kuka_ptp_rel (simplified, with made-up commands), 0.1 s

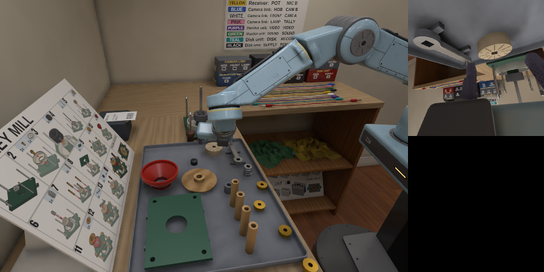R joints -15 65 0 60 -56 83 -80, 703 79 59, -2 -53 -85, 100 -5 0, 69. Torso joints 582. Camera 710 713 451, 8 -86 -50, -100 -9 0

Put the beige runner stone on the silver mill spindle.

PTP_REL {A1 0.59, A2 -0.04, A3 0.26, A4 1.58, A5 -0.25, A6 -2.77, A7 0.58}
